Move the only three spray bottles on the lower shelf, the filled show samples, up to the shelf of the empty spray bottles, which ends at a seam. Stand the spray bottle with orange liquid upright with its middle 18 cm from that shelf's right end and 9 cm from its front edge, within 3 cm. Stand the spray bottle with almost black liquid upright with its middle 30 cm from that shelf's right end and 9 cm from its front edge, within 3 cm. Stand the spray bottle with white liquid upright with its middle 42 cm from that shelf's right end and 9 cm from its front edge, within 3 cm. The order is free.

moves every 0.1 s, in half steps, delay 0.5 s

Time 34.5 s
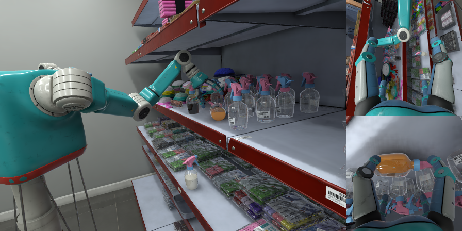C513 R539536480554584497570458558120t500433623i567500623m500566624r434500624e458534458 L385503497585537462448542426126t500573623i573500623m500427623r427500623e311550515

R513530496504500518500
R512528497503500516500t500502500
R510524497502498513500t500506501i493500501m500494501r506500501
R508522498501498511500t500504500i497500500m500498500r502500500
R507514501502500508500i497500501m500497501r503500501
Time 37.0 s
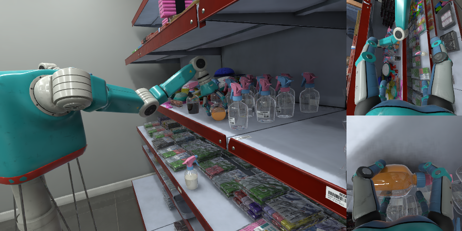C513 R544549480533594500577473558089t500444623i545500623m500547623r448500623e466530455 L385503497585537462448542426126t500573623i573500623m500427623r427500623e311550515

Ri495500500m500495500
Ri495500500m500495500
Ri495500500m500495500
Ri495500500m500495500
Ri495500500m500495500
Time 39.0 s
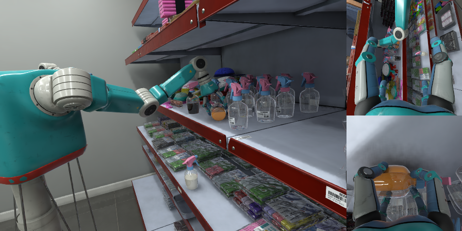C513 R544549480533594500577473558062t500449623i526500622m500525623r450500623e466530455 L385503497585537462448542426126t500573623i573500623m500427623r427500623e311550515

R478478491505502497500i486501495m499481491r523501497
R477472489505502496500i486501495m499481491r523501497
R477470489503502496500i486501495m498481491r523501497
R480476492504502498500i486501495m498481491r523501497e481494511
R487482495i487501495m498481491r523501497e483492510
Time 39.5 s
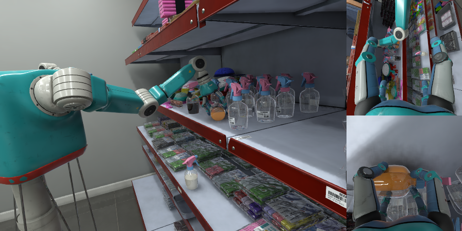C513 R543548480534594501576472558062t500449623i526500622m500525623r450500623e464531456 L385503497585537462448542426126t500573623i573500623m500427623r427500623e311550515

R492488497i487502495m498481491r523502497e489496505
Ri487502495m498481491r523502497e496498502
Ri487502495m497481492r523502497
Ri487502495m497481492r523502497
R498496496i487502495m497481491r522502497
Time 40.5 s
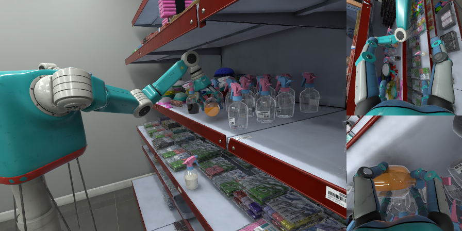C513 R537542478536593505577467556062t500449623i526500622m500525622r450500623e459531458 L385503497585537462448542426126t500573623i573500623m500427623r427500623e311550515

R498498496i488502496m496481491r522503497e473442517
Ri488503496m496481491r523503497e476440514
R496496497498500501500t500515499i488503496m496481491r523503497e480440509
Ri488503496m496481491r523503497e487436506 Le502500499
R496496497i488503496m496481491r523503497e490434503
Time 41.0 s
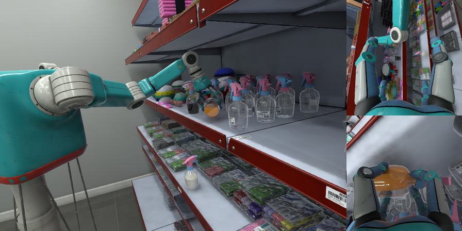C513 R537542478536593505577467555062t500449623i526500622m500525622r450500623e451518464 L385503497585537462448542426126t500573623i573500623m500427623r427500623e311550515

R496496497i489503496m496481491r523503497e493434499
Ri489503496m496481491r523503497e497434495
R498496496i489503496m496480491r523503497e500436491
Ri489503497m496480491r523503497e506440488
R496496497499500503500i489503497m495480491r523503497e510440484
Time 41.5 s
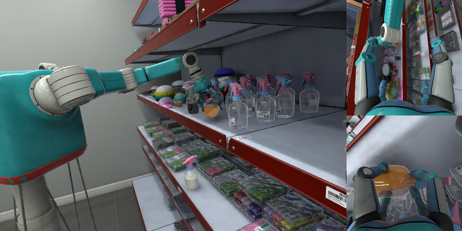C513 R537542478536593505577467555062t500449623i526500622m500525622r450500623e446501467 L385503497585537462448542426126t500573623i573500623m500427623r427500623e311550515

Ri489503497m495480491r523503497e513440481
R497496499t499514499i490503497m495480491r523503497e514442478
R497496499502500499500i490503496m495480491r523503497e512450479
R497494495505502497500t499514499i490503497m495480491r523503497e502468486
R497490490510504493500t499514499i490503497m495480491r523503497e491476491
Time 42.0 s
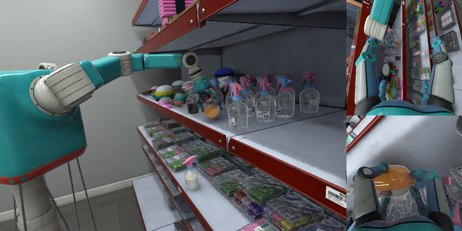C513 R537542478537593505577467555062t500449623i526500622m500525622r450500623e447484464 L385503497585537462448542426126t500573623i573500623m500427623r427500623e311550515

R496486487519508489500t499514499i490503497m495480491r523504497
R496484482527510487500t499514499i490504497m495480491r523504497
R499482479529510486500t499514499i490504497m495480491r523504497
R498480477528510484500t499514499i491504497m495480491r523504497
R499482479528510484500t499514499i491504497m495480491r523504497
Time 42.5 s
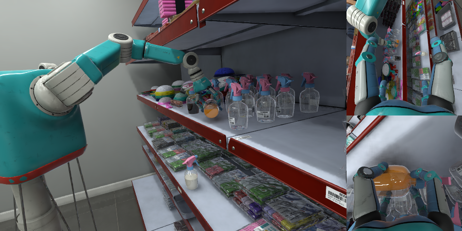C513 R537541477539592508577463552062t500449623i526500622m500525622r450500623e448472459 L385503497585537461448542426126t500573623i573500623m500427623r427500623e311550515

R497484479528512484500t499514499i491504497m494480491r523504497
R499486479528512484500t499514499i491504497m494480491r523504497
R500488478528512484500i491504498m494480491r523504497
R502488481530512484500i492504498m494480491r523504497
R504486485530512484500i492504498m494480491r523504497
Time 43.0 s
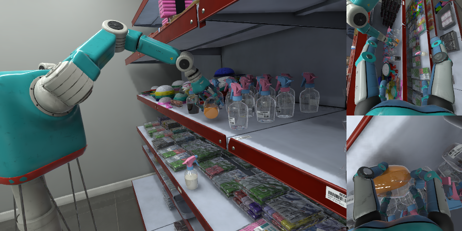C513 R538537473552581528574441532062t500449623i526500622m500525622r450500623e447459453 L385503497585537462448542426126t500573623i573500623m500427623r427500623e311550515

R505488487530510484500i492504498m494480491r523504497e488534526
R504490485530510484500i492504498m494480491r523504497e499524516
R506490484530512484500i492504498m494480491r523504497e503520512
R505492487530514484500i492504498m494480491r523504497e502528514
R506496488530512484500i492504498m494480491r523504497
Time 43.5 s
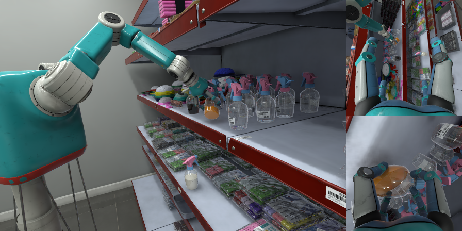C513 R538534468566563541567426505062t500449623i526500622m500525622r450500623e443461455 L385503497585537462448542426126t500573623i573500623m500427623r427500623e311550515

R505496487530512484500i492504498m494480491r523504497
R507496486530512484500t499513500i493504498m493480491r523504497
R510496484530512484500t499513500i493505498m493480491r522505497e503554521
R510496484530512484500i493505498m493480491r523505497e500562522
R509498487530512484500t499513499i493505498m493480491r523505497e499562521
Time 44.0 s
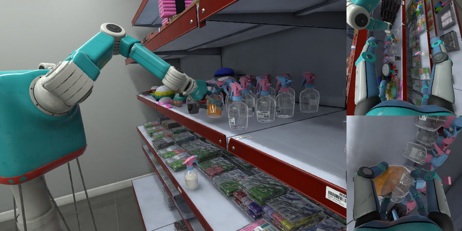C513 R540533465579539548554419477062t500449623i526500622m500525622r450500623e444469459 L385503497585537462448542426126t500573623i573500623m500427623r427500623e311550515

R508502489528510484500t499513499i493505498m493480491r523505497e499560516
R506506490523508487500t499513499i493505498m493480491r523505497e497558512
R506510495515508490500t499513499i493505498m493480491r522505497
R504508498510506493500t499513499i493505498m493480491r522505497
R499504498505502497500t499513499i493505498m493480491r522505497
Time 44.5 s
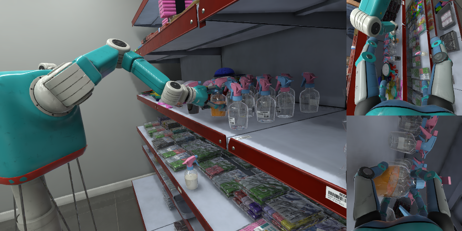C513 R543533462587516546540422451062t500449623i526500622m500525622r450500623e444484465 L385503497585537462448542426126t500573623i573500623m500427623r427500623e311550515

Rt499513499i493505498m493480491r523505497
Rt499513499i493505498m493480491r523505497
Rt499513499i493505498m493480491r523505497
Rt499513499i493505498m493480491r522505497
R496500497t499513499i493505498m493480491r522505497
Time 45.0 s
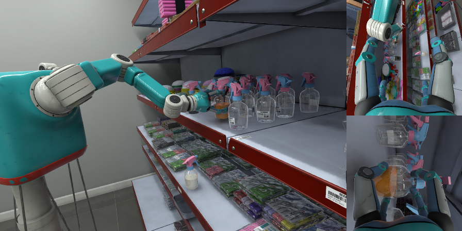C513 R545535461591501542530429437062t500449623i526500622m500525622r450500623e444494467 L385503497585537462448542426126t500573623i573500623m500427623r427500623e311550516

R494504496t499513499i493505498m493480491r523505497
R494506496t499513499i493505498m493480491r523505497
R496504497t499513499i493505498m493480491r523505497
R496504497t499513499i493505498m493480491r522505497
R497504499t499508500i496503499m497488495r514503499
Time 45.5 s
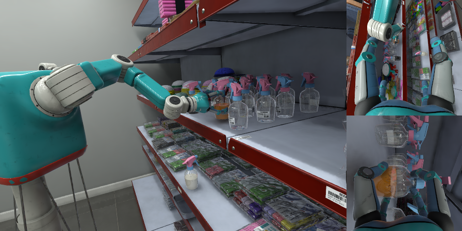C513 R544535461591501542530429437062t500449623i526500622m500525622r450500623e444494467 L385503497585537462448542426126t500573623i573500623m500427623r427500623e311550516

R499500498t500501500i499501500m499498499r502500500
Rt500499500i501500500m500501500r499500500
Rt500498500i503500500m500502500r498500500
Rt500497500i504500500m500503500r498500500
Rt500494500i510500500m500509500r495500500
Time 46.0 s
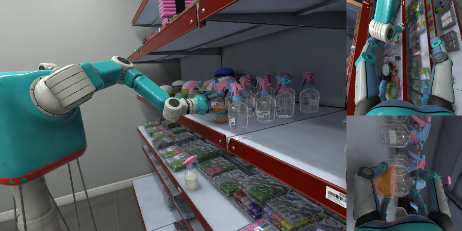C513 R544538461591501542530429437062t500449623i526500622m500525622r450500623e444496467 L385503497585537462448542426126t500573623i573500623m500427623r427500623e311550516

Rt500486500i530500500m500529500r485500500
Rt500484500i543500498m500547496r481500500
Rt500489500i533500499m500536498r486500500
Rt500494500i517500499m500518499
Rt500499500m500503501r500500501
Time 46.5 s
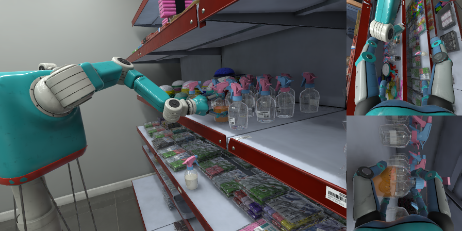C513 R544538461591501542530429437069t500446623i528500622m500528623r446500623e444496467 L385503497585537462448542426126t500573623i573500623m500427623r427500623e311550516

Rt500501500r503500500
Rt500502500r504500500
hold
hold
hold
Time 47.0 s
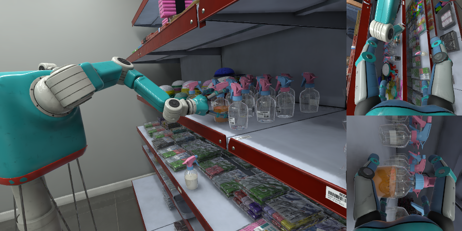C513 R544538461591501542530429437126t500428623i570500623m500571622r426500623e444496467 L385503497585537462448542426126t500573623i573500623m500427623r427500623e311550516

R490498494500496500500
R481496487500492500500
R468494480500488500500e503496501
R457492474499484503500
R451492468499482503500
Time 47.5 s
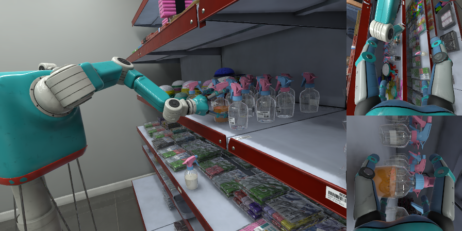C513 R544538461591501542530429437126t500430623i570500623m500570623r431500623e444496467 L385503497585537462448542426126t500573623i573500623m500427623r427500623e311550516

R453492463499480503500t500504500i496500500m500496500r503500500e503532501
R463488451498482501500t500504501i493500502m500494502r506500502e509554500
R473486435498486501500t500502500i497500500m500498500r503500500e522572496
R488480419499488503500t500503500i496500500m500496500r504500500e546590485
R499480410499488503500t500507499i493500499m500493499r506500499e568600472
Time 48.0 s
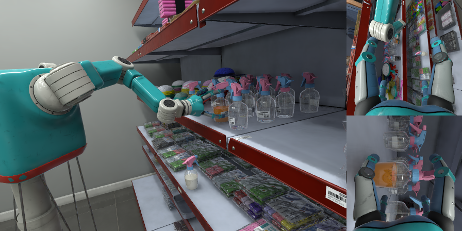C513 R534537455585502553538429441126t500430623i570500623m500570623r431500623e444496467 L385503497585537462448542426126t500573623i573500623m500427623r427500623e311550515

R509486421499490503500t500509500i494500500r506500500e574590460
R515490438498492501500t500503501i494500501m500495501r505500501e564572458
R517490448500492500500t500499500i498500500m500498500r502500500e552584451
R519488447500494500500t500506499i496500499m500496499r503500499e532628433
R522490443498492501500t500502499i497500499m500498499r502500499e527648407
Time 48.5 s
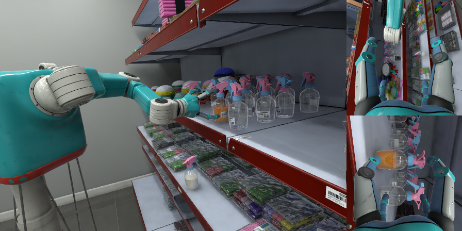C513 R528534437576506564548429449112t500437623i562500623m500562624r438500624e453517464 L385503497585537462448542426126t500573623i573500623m500427623r427500623e311550515

R520492448500492500500t500503500i496500500m500496500r503500500e526618406
R513494463502494499500t500502500i497500500m500496500r504500500e520568431
R506496480t500503500r504500500e512532461
R503496492500500500500t500503500e506512484
R501498497i494500500m500495500r504500500e500504496
